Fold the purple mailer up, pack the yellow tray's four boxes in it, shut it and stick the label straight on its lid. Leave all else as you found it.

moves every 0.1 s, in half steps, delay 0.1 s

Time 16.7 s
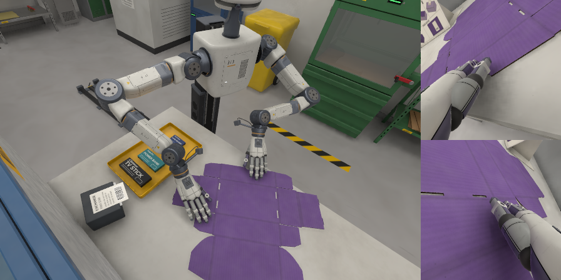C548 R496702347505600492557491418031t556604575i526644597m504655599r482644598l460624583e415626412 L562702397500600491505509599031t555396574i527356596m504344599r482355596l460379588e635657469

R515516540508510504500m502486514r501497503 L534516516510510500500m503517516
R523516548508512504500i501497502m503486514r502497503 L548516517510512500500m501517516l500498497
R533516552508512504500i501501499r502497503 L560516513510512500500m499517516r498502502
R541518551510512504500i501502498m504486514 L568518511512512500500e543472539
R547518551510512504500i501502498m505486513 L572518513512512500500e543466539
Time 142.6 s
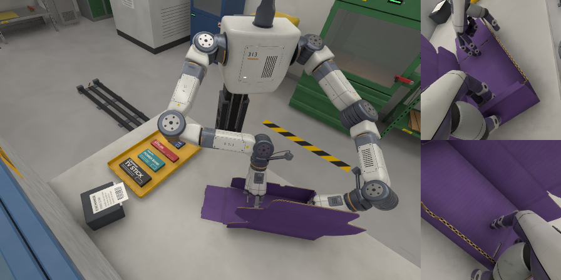C548 R557690352501598520495520402081t520513624i523603625m508616622r490540566l479539560e475635383 L609683330503600499599497484003t515462623i523444624m505444623r490458556l478459552e648624400

L496538496
hold
L498534498
hold
hold
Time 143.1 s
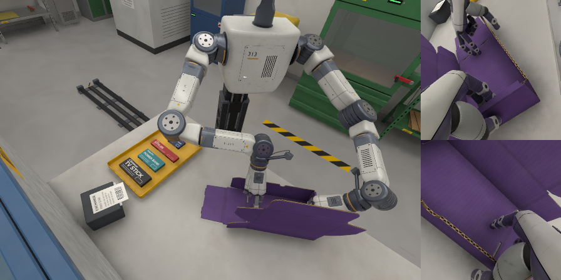C548 R557690353501598520495520402082t520513624i523603625m508617622r490540566l479539560e475635383 L609684330503600498599497484003t515462623i524444623m506444622r489457555l478458551e648625399

Lt504471486i497510496m500509497
L498536498t503475489i498509497m500507498
L498538498t503477490i498507497m500506498
L498538498t502479492i499506498m499505499r500500501
L498538498t502480493m500504499
L500540498t502481493i499505498
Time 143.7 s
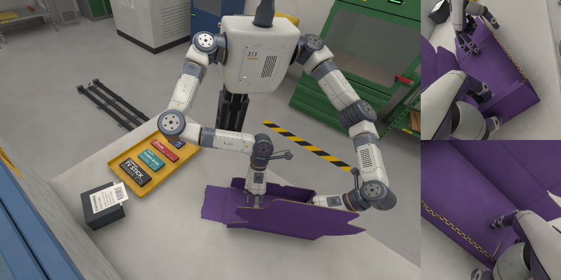C548 R557690353502598520495520402082t520514624i523603625m508617622r490540566l479539560e475635383 L609684330503600498599496484004t515463623i523444623m506444622r489457554l478458551e648625399

Lt502481493m500503499
Lt502481493i499504499
Lt501482493
Lm500502499
hold
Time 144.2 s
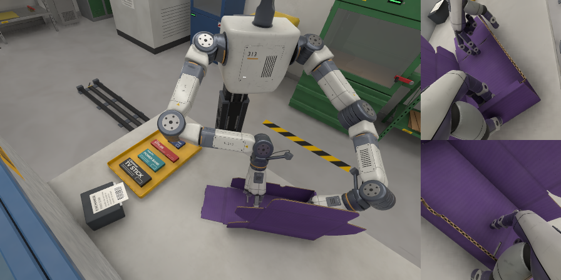C548 R557690353502598520495520402082t520514624i523603625m508618622r490540566l479539560e475635383 L609684330503600497599496483005t516464624i523445624m506445623r490457554l478458551e648625400

Lt501484495i499503499
Lt501486495i500502499m500501500
L502540498t501487496i500501499m499500500
Lt501488497i500501500m500499501
Lt500489497
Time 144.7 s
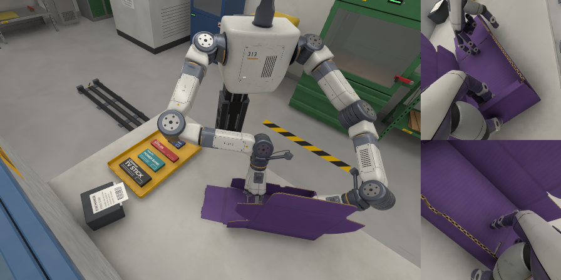C548 R557690353502598520495520402082t520514624i523603625m508618622r490540566l479539560e475635383 L609685329503600496598496483006t516465624i523444624m506444623r490457553l478458551e648625400

L502540498i500501500
Lt500489497i500500499
hold
Lt500489497
Li500500501
Lt500489497m500499500
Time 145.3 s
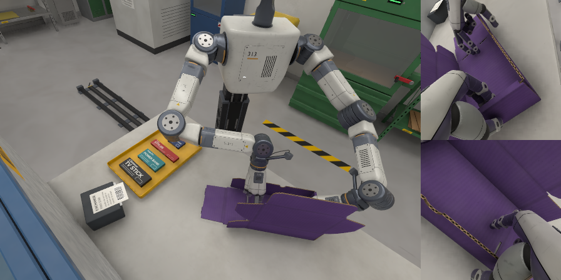C548 R557690353502598520495521402082t520514624i523603625m508618622r490540566l479539560e475635383 L608685329503600496598496483007t516466624i523444624m506444623r490457553l478458551e648626400

Lt500490497i500499501
Lt500492497m500498500
L502540498t500493498i500498500l501500501
Lm500499501r500500504
L504540500t500493498m500499501r500501505l501501502
L506540500t500493498
Lr500501506l501501502
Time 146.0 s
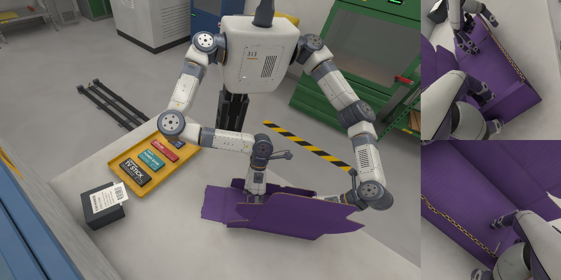C548 R557690353502598520495521402082t520514624i523603625m509618622r490540566l479539560e475635383 L608685329503600496598496483012t516468625i523442624m506441624r490457553l478459551e648626400

L508540500l501500502
Li500499500m500499500r500501507
Lt500492498
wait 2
Lt500493498r500501505l501500501
Lt499496499i500498501m500499501r500501509
Lt499499500i501497501m500497501r500502509l500500503
Lt499500500i501496501l501501505
L508532500r500502510
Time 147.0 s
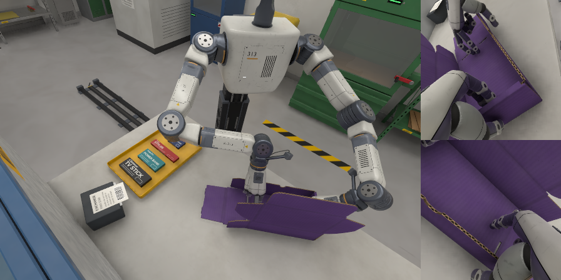C548 R556690353502598520495521402082t520514624i523603625m509618622r490540566l479539560e475635383 L608686329503600496598496483017t516470625i524439625m506438625r490458554l478459556e648626400

L510518500m500499500r500501511l500501503
L510504500r500501512l500501501
L510492500t500498499r500501511e506486498
L506490498r499500509
L502496498r499499510
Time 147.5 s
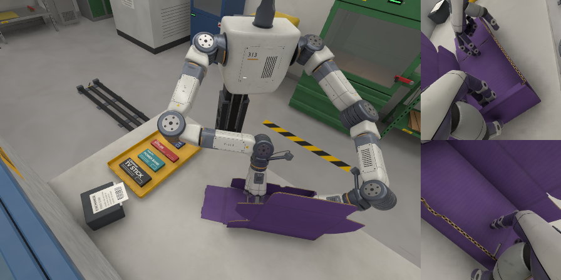C548 R557690352502598520495520402081t520514624i523603625m508616622r490540566l479539560e475635383 L609683330504600498599496483018t515470625i524437626m506437625r490460563l478461560e649624400

hold
hold
Lr500498503
Lt500496500i500506500m500505500r500500498
Lr500500496
Li500506500m500505500
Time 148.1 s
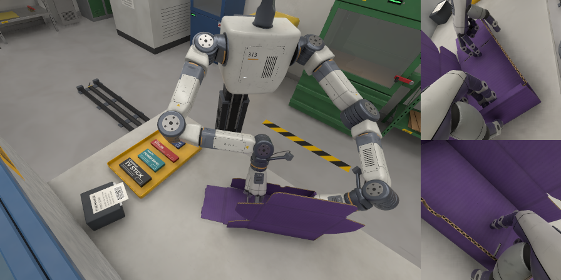C548 R557690352501598520495520402081t520513624i523603625m508615622r490540566l479539560e475635383 L609682330503600499599497484017t515469624i524437626m506437625r490460571l479461560e649623400

Lt500501501i500506500m500505500r500500497
Lt500502500i500506500m500505500
Li499501500m500506500
Lt501487496i498507497m499505497r500500499l500499499
Lt503472490i496513494m499511493r500500497l501499498
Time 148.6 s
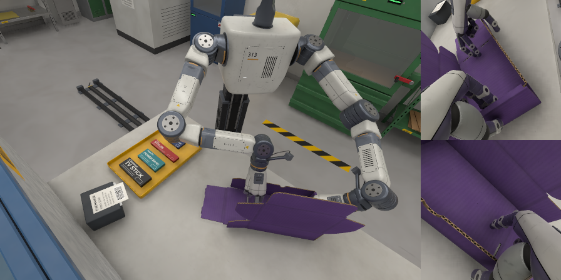C548 R557690352501598520495520402081t520513624i523603625m508615622r490540566l479539560e475635383 L609682330503600499599497483008t515468625i525445626m506445626r490460566l479461559e649623399

Lt505462481i496520490m498517488l501500497
Lr500500497l501500497
Li497521490r500500497
Lt505465482r500500497l500500498
Lr500500497l500500498
